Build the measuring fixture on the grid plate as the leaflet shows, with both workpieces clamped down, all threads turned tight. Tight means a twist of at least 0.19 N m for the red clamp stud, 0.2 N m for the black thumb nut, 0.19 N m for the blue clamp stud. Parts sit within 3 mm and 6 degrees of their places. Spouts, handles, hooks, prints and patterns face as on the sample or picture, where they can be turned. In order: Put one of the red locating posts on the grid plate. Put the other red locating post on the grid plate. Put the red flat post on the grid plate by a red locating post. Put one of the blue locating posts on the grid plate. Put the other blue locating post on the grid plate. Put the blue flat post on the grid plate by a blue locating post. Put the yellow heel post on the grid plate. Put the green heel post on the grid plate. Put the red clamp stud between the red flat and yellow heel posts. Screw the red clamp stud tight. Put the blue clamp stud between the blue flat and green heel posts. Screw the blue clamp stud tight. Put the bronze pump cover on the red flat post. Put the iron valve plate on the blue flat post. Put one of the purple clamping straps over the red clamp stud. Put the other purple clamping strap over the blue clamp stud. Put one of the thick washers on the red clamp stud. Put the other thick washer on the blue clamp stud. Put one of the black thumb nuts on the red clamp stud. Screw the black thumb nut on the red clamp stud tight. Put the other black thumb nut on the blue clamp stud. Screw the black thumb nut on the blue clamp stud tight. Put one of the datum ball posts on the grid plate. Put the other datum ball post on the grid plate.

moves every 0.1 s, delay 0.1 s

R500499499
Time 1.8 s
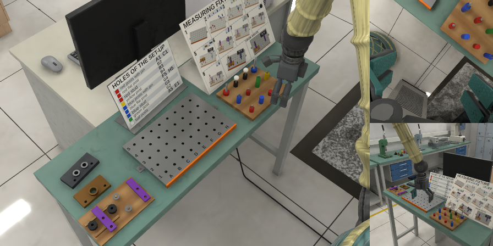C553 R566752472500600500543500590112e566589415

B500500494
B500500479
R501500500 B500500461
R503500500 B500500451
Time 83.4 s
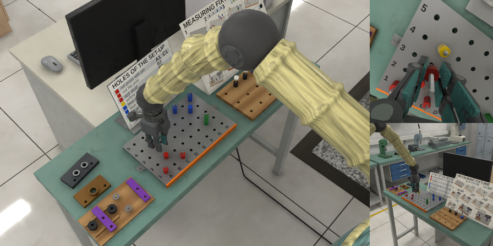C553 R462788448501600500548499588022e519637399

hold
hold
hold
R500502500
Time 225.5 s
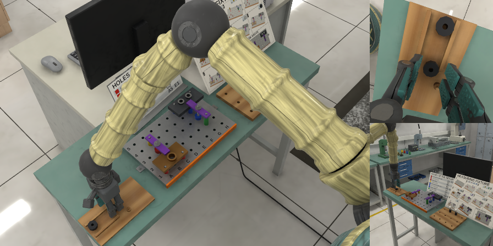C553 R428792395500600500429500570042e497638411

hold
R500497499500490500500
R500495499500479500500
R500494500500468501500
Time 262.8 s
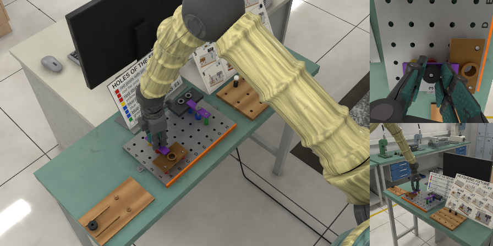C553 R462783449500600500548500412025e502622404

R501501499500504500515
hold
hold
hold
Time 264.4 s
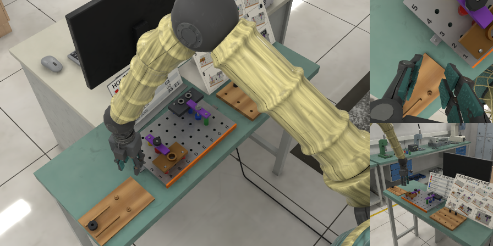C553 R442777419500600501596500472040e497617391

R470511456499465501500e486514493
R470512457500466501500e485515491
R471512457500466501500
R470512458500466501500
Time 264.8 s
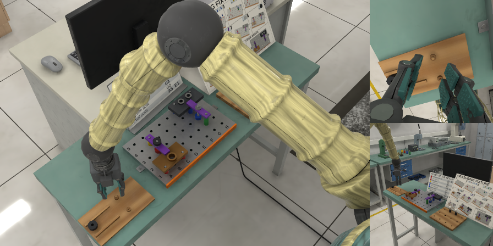C553 R428783401500600501597499524040e491623388

R474513462500469500500
R478513467500474500500
R484513477499482501500
R492512488499491501500
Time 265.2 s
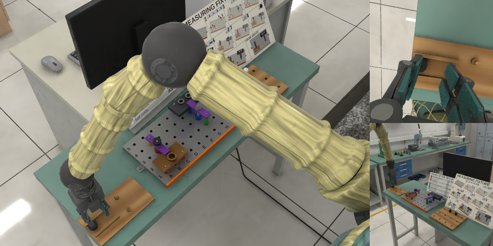C553 R416788384500600501576499565040e484631384

R497508496500497500500
R500504499500499500500
hold
hold
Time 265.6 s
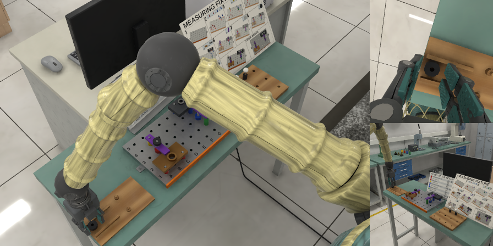C553 R414792381500600501569499572040e482635383

hold
hold
R500505501500501500500
R500510502
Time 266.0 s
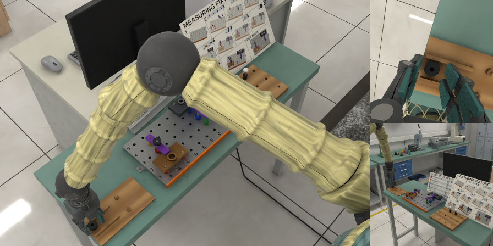C553 R414792381500600500569500572040e482635383

R500509501
R500505500
R500503500
R500503500
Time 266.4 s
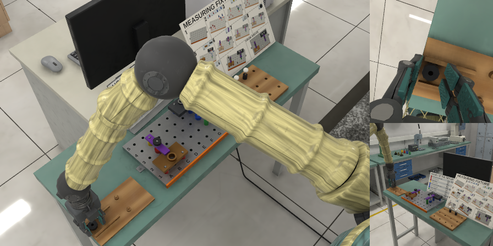C553 R414796381500600500570500571040e481638384

hold
R500501499
R500499499500500500460
hold
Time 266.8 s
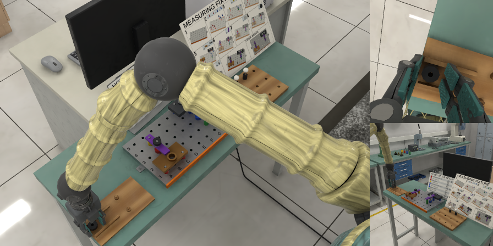C553 R414797381500600500570500571040e480639384

hold
hold
R500499500
R500493500
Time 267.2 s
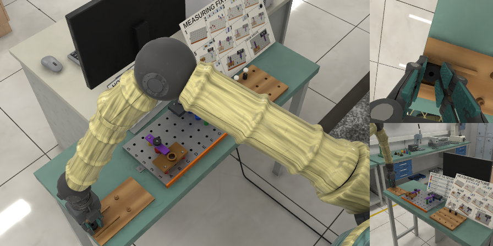C553 R414796381500600500570500571025e480638384

R500484500
R500470499e511479501
R500458499e516471501
R500455500e518470501
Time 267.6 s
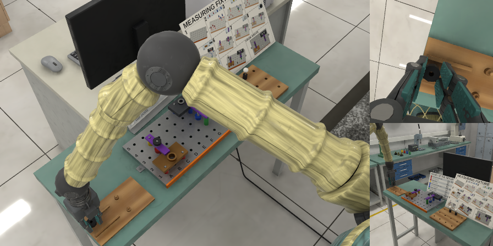C553 R414789381500600500570500571025e483633384

R500459500500500499500e517474501
R500471500e512482501
R500483500e507489501
R500492500e503495500
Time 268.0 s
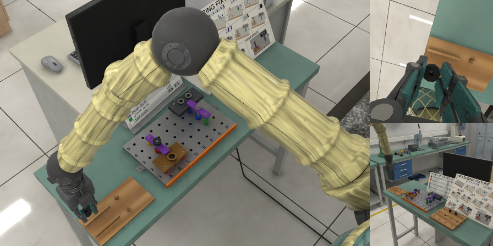C553 R414772381500600501570499571025e490622384

Re501499500
hold
hold
hold
B500500491
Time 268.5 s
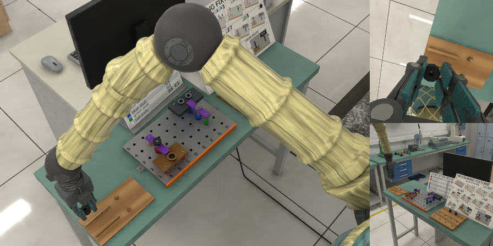C553 R414770381501600500570499571025e491620384

B500500476
R501499502 B500500459
R502499503 B500500446
R502500502 B500500438
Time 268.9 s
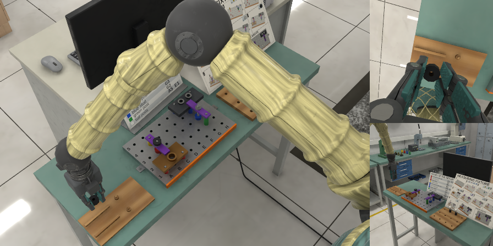C553 R422770393501600501575499566025e498620390

R501500500500501500500 B500500436
B500500438
B500500446
B500500457
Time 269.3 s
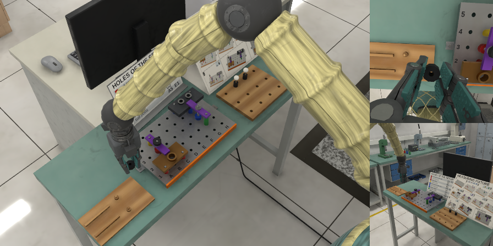C553 R447770422501600500587499550025e521620404

R499500499 B500500472
B500500489
R497500497501499500500
hold
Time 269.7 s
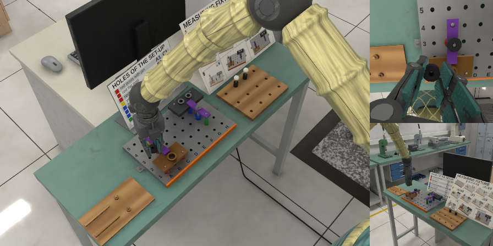C553 R460770434500600500591500542025e533620409

hold
hold
R504500505500493500500
R507499509500484500500
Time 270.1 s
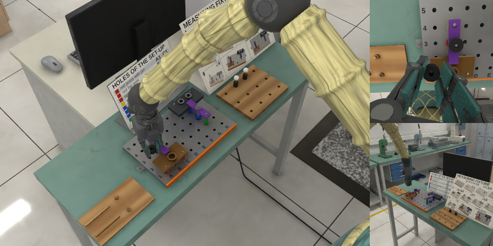C553 R460770433500600501590499543025e532620408

R513499517500473500500
R518499525500462500500
R521498529500457500500
R522498531500455500500e542514539
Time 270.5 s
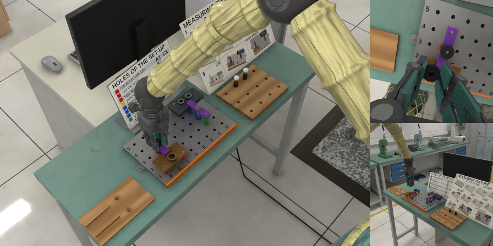C553 R465770440501600501567499575025e541622418

R521498529500454500500e543517538
R521499529500454500500e541518533
R521498530500454500500e540519530
R522499530501455500500e540519527
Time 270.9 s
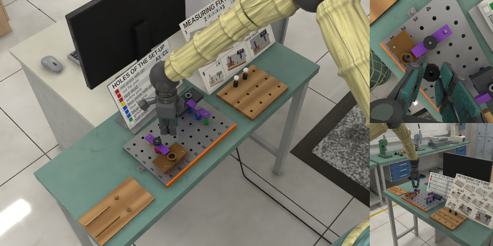C553 R475769453501600500502500600025e560629434

R522499529501454500500
R522499529500454500500
R521499529500454500500
R521500529500454500500e534521518
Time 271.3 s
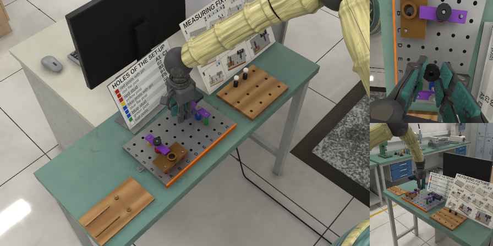C553 R485769466501600500437500578025e577638445

R520500529501454500500e532522516
R520501528501456500500
R518503524500463500500
R513504517500472500500
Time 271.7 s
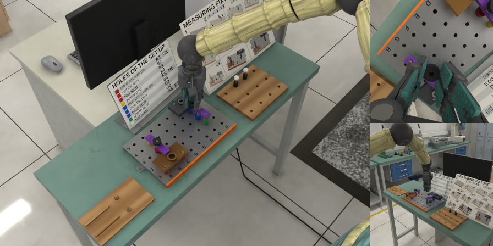C553 R494769479501600500402501520025e591647452

R507508509501484500500
R502508503501493500500
R500506499
hold
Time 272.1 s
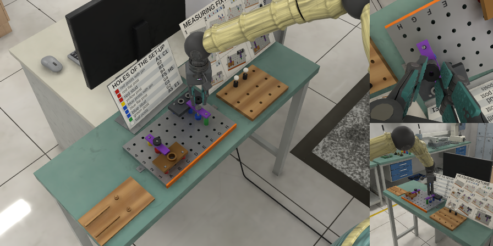C553 R498772484501600500400501492025e595651454

hold
hold
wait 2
R499502499
R499505499
